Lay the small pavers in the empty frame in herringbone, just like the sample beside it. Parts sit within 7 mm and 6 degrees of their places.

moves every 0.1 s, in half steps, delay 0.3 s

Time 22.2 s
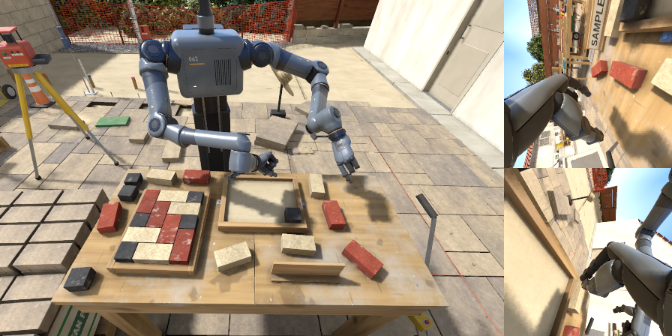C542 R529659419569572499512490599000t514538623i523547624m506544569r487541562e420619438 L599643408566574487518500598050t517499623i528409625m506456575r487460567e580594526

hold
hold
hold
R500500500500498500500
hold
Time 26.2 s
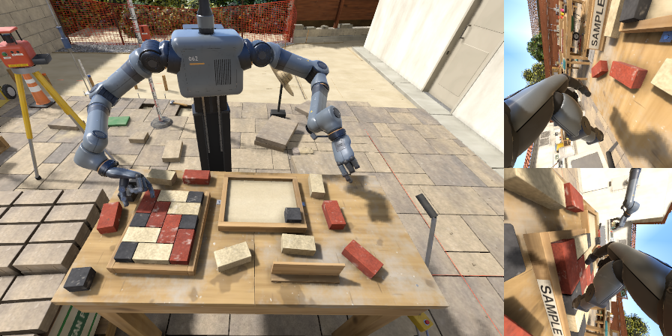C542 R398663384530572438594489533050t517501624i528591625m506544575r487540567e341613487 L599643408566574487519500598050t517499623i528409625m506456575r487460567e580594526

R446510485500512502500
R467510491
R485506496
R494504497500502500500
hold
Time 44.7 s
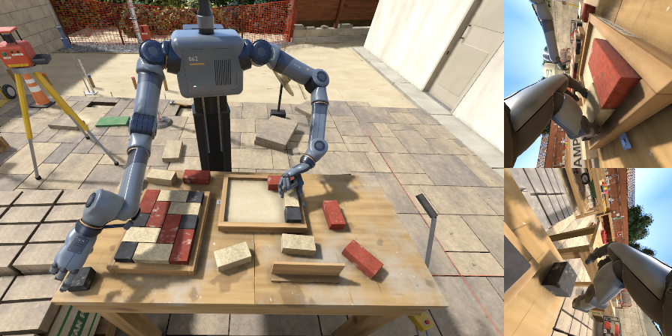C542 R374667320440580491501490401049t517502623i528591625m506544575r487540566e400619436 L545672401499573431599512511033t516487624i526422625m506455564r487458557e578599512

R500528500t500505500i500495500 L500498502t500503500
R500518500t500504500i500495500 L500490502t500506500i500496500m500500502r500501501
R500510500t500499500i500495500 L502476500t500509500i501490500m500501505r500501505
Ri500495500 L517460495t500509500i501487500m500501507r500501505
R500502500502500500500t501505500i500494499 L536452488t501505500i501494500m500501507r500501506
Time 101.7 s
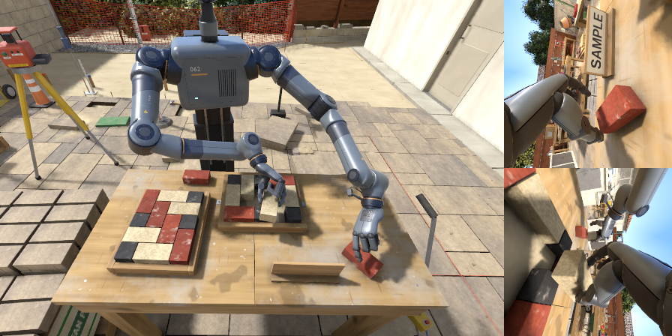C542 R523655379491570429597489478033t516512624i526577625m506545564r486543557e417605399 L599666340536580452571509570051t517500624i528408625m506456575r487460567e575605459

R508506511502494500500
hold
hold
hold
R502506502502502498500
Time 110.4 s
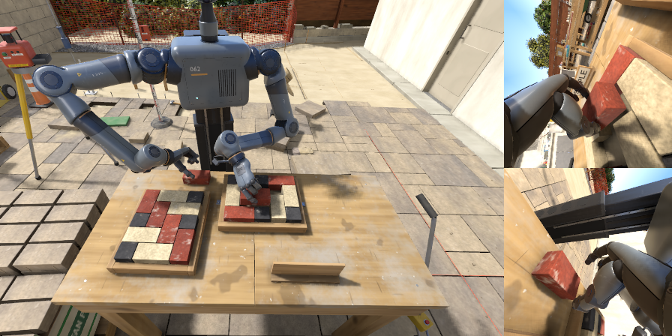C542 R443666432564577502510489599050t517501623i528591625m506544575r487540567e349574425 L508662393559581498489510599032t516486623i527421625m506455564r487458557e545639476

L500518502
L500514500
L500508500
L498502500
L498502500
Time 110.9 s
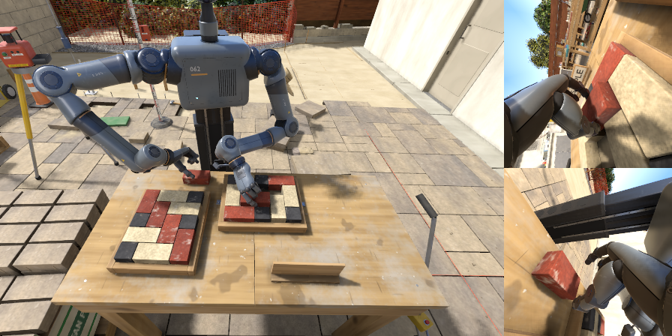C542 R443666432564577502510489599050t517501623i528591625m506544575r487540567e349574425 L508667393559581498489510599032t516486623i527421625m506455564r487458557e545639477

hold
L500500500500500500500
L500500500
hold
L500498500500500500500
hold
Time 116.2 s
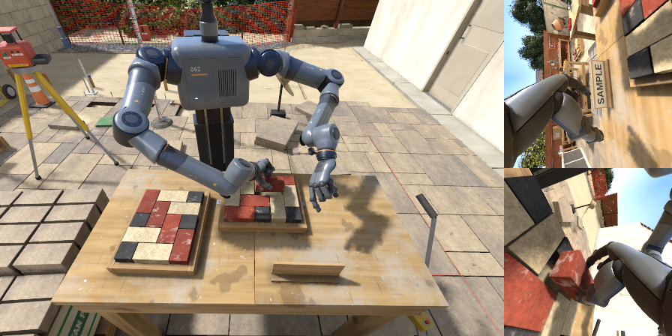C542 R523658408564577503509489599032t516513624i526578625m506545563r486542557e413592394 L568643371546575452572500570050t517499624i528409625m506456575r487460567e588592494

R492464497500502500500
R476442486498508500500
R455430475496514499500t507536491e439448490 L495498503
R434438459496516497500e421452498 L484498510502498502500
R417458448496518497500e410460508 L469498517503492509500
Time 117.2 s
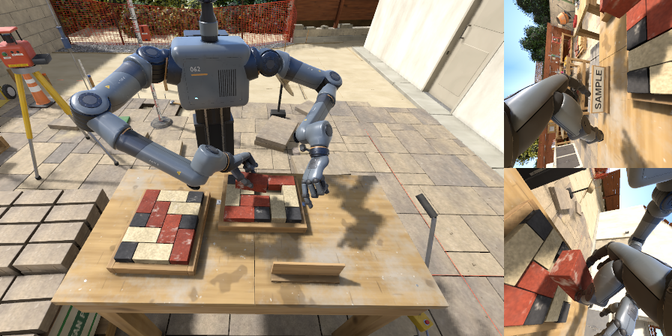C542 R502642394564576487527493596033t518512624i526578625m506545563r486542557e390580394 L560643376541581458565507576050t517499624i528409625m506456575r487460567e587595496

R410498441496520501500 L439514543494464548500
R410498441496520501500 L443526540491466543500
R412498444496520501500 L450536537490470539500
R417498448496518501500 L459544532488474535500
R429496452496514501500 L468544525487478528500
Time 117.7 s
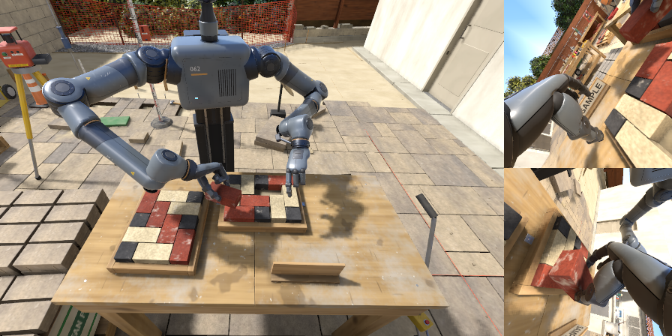C542 R477642378560575472546497589033t518512624i526578625m506545563r486542557e369576404 L541645388513594467528528592050t517499624i528409625m506456575r487460567e579610507

R445500463498510502500t504537491 L479538519491484519500
R462502474498508500500 L486528512494490511500
R478502486 L493518505497494506500
R489502494 L497510504497498504500
hold
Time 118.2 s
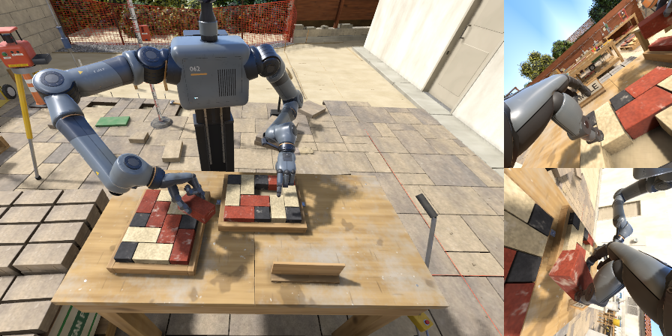C542 R458642365555575462558499582033t518512624i526578625m506545563r486542557e359573412 L531655395497591460500540591050t517499624i528409625m506456575r487460567e557628522

hold
R500496502
hold
L500502500
L500510500
L502522502502500498500
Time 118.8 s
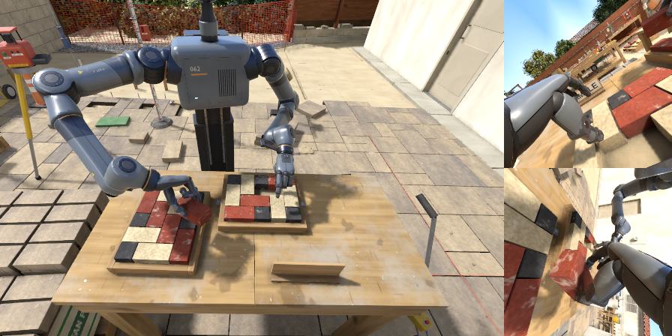C542 R456643363555574461558500581033t517513624i526578625m506545563r486542557e358573414 L531657395495591458498542591050t517499624i528409625m506456575r487460567e552630524

L502532502
L500538500
L502536502
L500528502
L500516502
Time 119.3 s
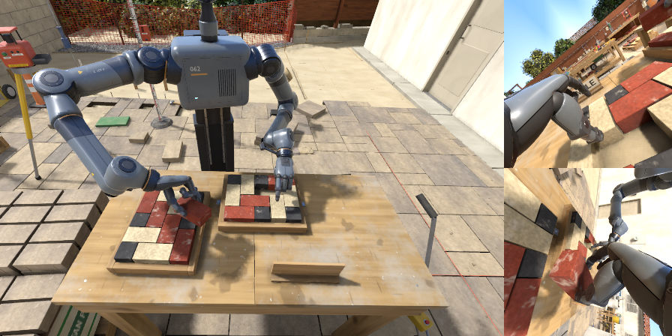C542 R456643363555574461558500581033t517513624i526578625m506545563r486542557e358573414 L531663395496591459498541591050t517499624i528409625m506456575r487460567e551631524

L502508500
L501502496
L500500490
Rt504536491 L500500490
L502500490
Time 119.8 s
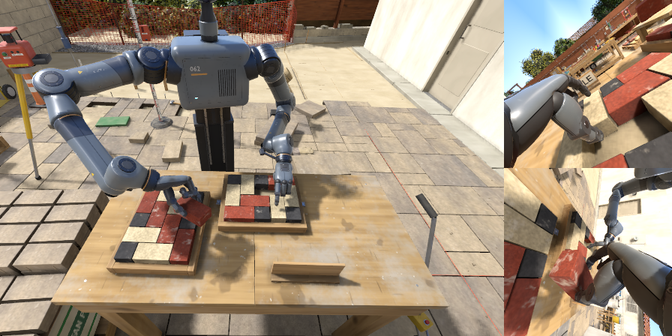C542 R456643363555574461558500581033t517513624i526578625m506545563r486542557e358573414 L531668395496591459498541591050t517499624i528409625m506456575r487460567e548632525

L501498492
L501498494
L499500496
Lt500497500
hold
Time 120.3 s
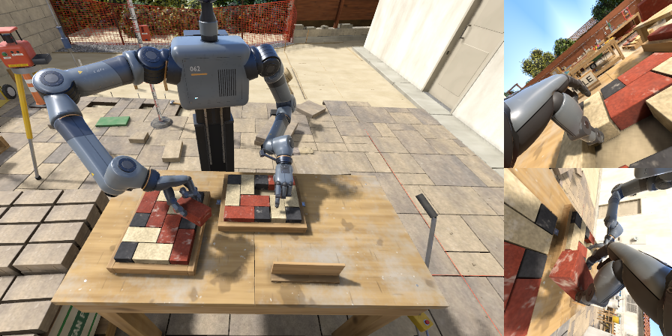C542 R456643363555574461558500581033t516513624i526578625m506545563r486542557e358573414 L531668392496591459498541591052t517501623i528409625m506456575r487460567e549633522

Lt500496500
L501496504
L501490508e509492507
L501470508e517488505
L499454504e522488499
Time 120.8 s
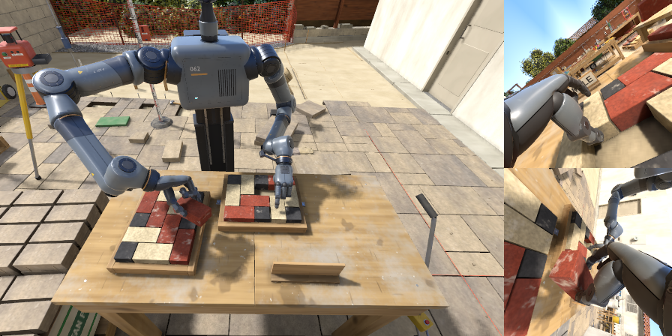C542 R456643363555574461558500581033t516513624i526578625m506545563r486542557e358573414 L531668392496591459498541591051t517500623i528409625m506456575r487460567e549634521

L500450502t500501500
L500458502
L500474502
L500486500
hold
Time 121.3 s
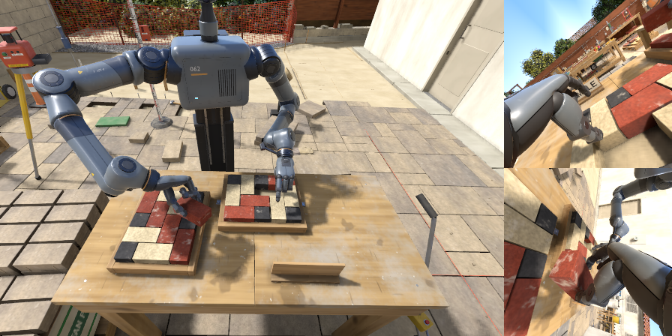C542 R456643363555574461558500581033t516513624i526578625m506545563r486542557e358573414 L531659393496591459498541591049t517498623i528409625m506456575r487460567e553631522

hold
hold
hold
R513496510 L502484500501504496500
R527496520500498500500 L505466497504508490500
R551496534502492500500 L520446487509518479500
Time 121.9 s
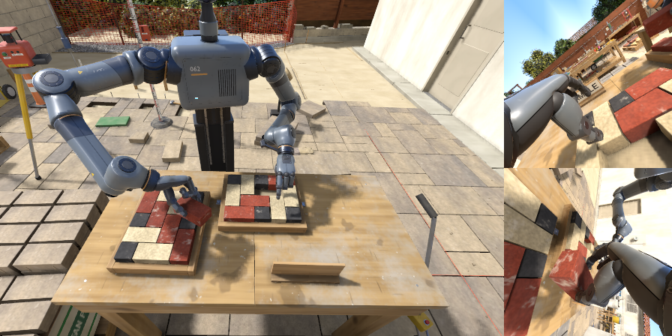C542 R456643363555574461558500581033t516513624i526578625m506545563r486542557e358573414 L531656393496591459498541591050t517498623i528409625m506456575r487460567e554630521

R570498545502488500500e529504472 L538438476514528466500
R583498554504484499500e540508464 L554448464515534458500
R584496556504482499500e547508461 L563468457513534456500
R584496558504480499500 L565484458507536453500
R582496558504478499500 L565494460504536452500
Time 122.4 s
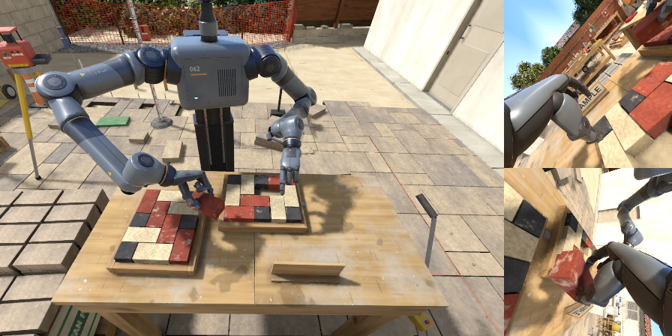C542 R468643372557575466553499585033t516513624i526578625m506545563r486542557e361574410 L537645389508594466520532592050t517498623i528409625m506456575r487460567e570620512

R582496558504478499500 L565498462499534455500
R584500558504480501500 L564500464496530459500
R584506556506480501500 L560502467495526465500
R583512554506480499500 L551502472494522471500
R579524553504480499500 L538504478495516481500
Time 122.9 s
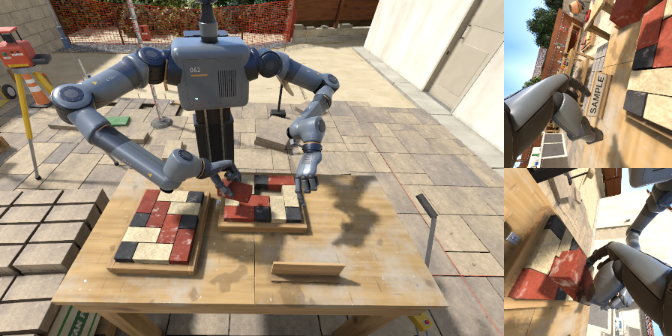C542 R491643387563575480536494593033t516513624i526578625m506545563r486542556e376578400 L556642378536585463558511581050t517498623i528409625m506456575r487460567e586599498

R575532552504480501500 L525504486496510487500
R567538547504484501500 L513504492497506493500
R557538539502488498500 L506502499
R540534529502490500500 L502500500498502498500
R527526520500494500500t506536490
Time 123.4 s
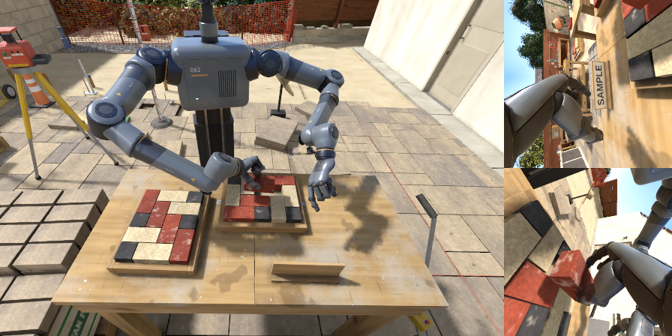C542 R514650401565576496518489598032t516513624i526578625m506545563r486542557e398586393 L567643371546575453571500570050t517498623i528409625m506456575r487460567e588593494

R515516510500496500500 L498500502500500500500
R503506505
R500498502
hold
hold
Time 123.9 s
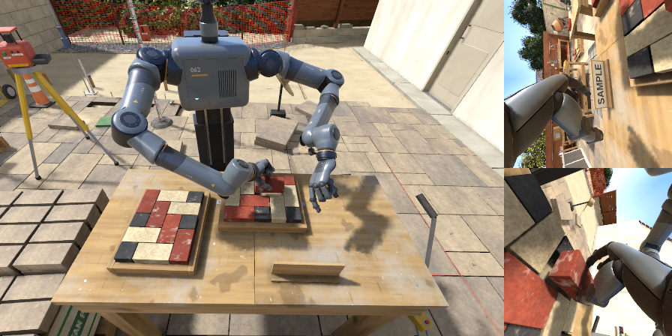C542 R523658407565576502511488599033t517513624i526578625m506545563r486542557e411593394 L568643371546574452572500569050t517498623i528409625m506456575r487460567e588593494

R500504502498500500500
R500510502498498500500
R500512502498498500500
R498510502
R498512502
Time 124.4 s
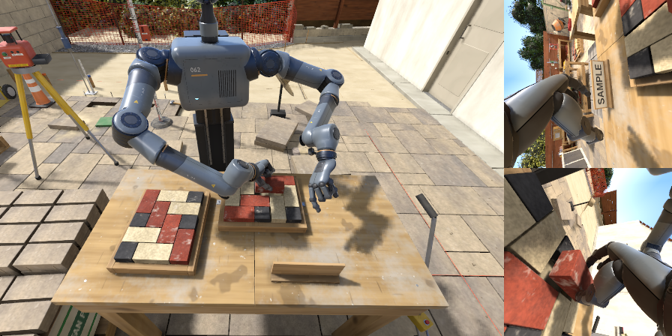C542 R523660408565576502511489599033t517513623i526578625m506545563r486542557e412593394 L568643371546574452572500569050t517498623i528409625m506456575r487460567e588592494

R498516502
R498518502
R500518502
R500514500
R498510500
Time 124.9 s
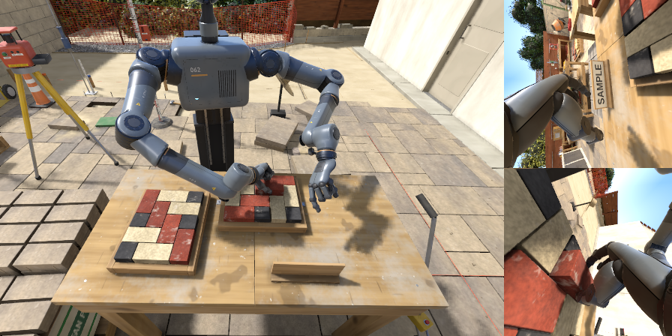C542 R523664408565576502510489599033t517513623i526578625m506545563r486542557e413596395 L568643371546574452572500569050t517498623i528409625m506456575r487460567e588592494

R498506500
R498504502
hold
hold
R500502500t504528494i498473493
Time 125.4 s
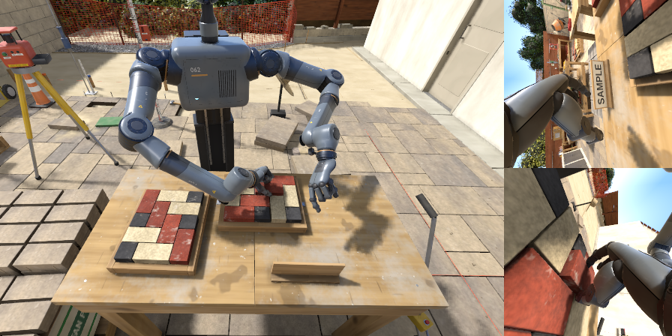C542 R523668408565576502510489599033t517513623i526578625m506545563r486542556e414598396 L568643371546574452572500569050t517498623i528409625m506456575r487460567e588592494

R500502500500498502500t501510499i499491499
Rt500499500i500501500
Rt500499500
Rt500499500i500502500
R502498500t500498500i500503500
R502488500t500493500i501506500m500500502r500499502
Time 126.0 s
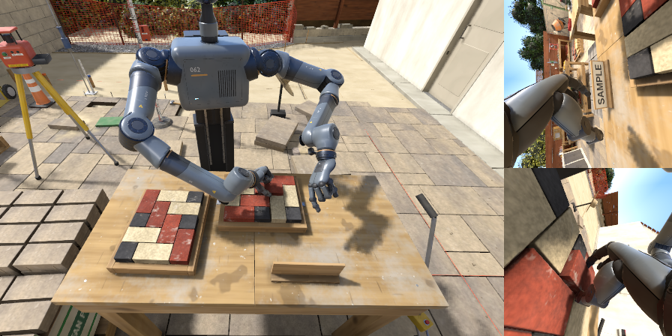C542 R522668408564577502509489599035t517511623i526579625m506545563r486542557e414598396 L567643371546574452572500569050t517498623i528409625m506456575r487460567e588592494

R500474500t500490500i501511500m500500506r500499505
R494448499t500491500i501510500r500499505
R488424498498500500500t500496500i500505500m500500506r500499506
R473412494498500502500i500501500m500500505r500499505
R457412491497500504500m500499505r500499504
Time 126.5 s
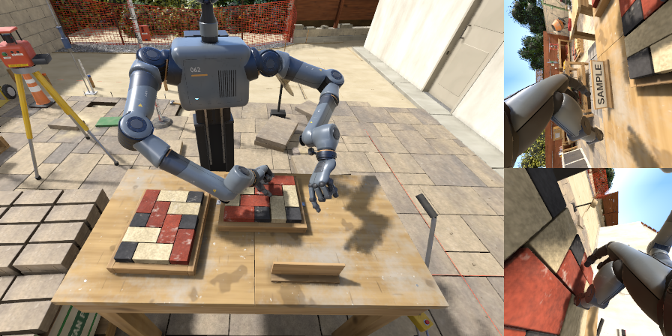C542 R523665408564577502510490599044t517505623i527586625m506545565r487542559e414597395 L568643371546574452572500569050t517498623i528409625m506456575r487460567e588593494

R439426486495500503500e438436494
R424442480r500500501e427442503
R411462476497500504500m500500501e419456511
R404478477497498504500
R402490476495498503500
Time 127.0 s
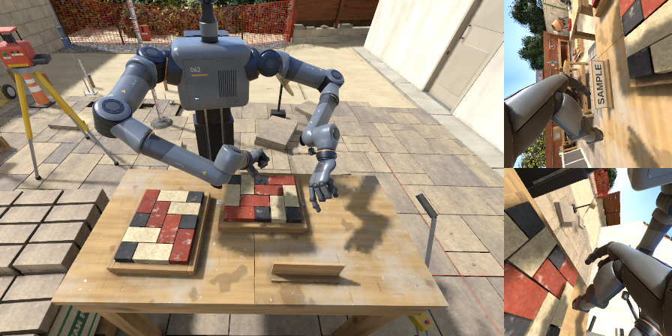C542 R514644406563578499510493599051t517501623i528591625m506544574r487540566e402581392 L568643371546574452572500569050t517498623i528409625m506456575r487460567e588592494

R403498474497500504500
R401502474497500504500
R402502476497498504500
R410502478497498504500
R420502479497500504500
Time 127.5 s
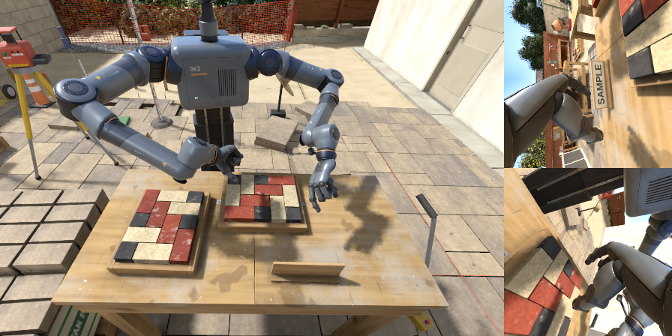C542 R488638399561579496510497599051t517501623i528591625m506544575r487540566e380573397 L567643371546574452572500569050t517498623i528409625m506456575r487460567e588592494

R438504482497500504500
R457506489 L500500500
R477504494
R488504496
hold
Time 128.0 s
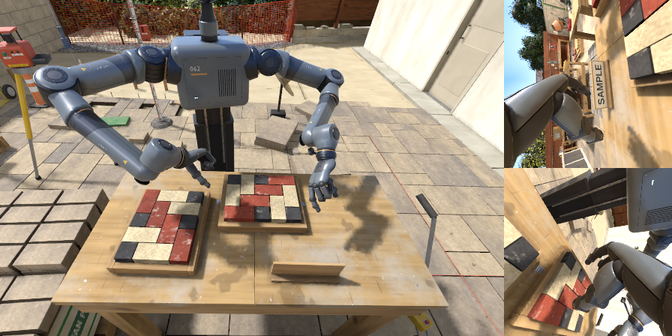C542 R465639394559581494510500599051t517501623i528591625m506544575r487540566e366569406 L567643371546574452572500569050t517498623i528409625m506456575r487460567e588592494

hold
hold
hold
hold
hold
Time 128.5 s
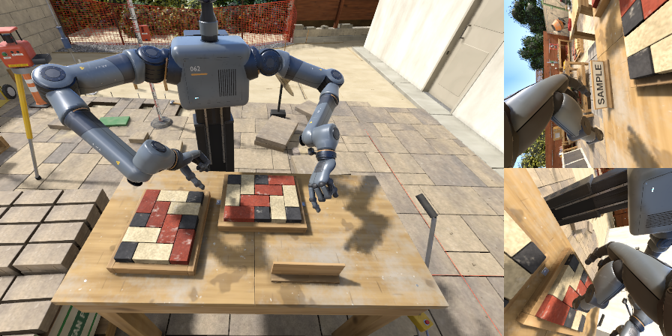C542 R462639393559581494510500600051t517501623i528591625m506544575r487540566e364568408 L567643371546574452572500569050t517498623i528409625m506456575r487460567e588592494

hold
hold
hold
hold
hold
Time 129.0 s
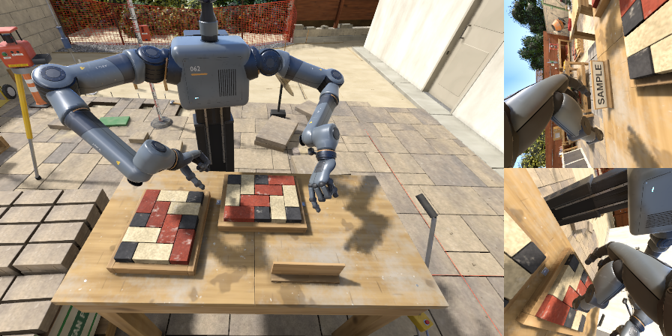C542 R462639393559581494510500600051t517501623i528591625m506544575r487540566e364568408 L567643371546574452572500569050t517498623i528409625m506456575r487460567e588592494

done
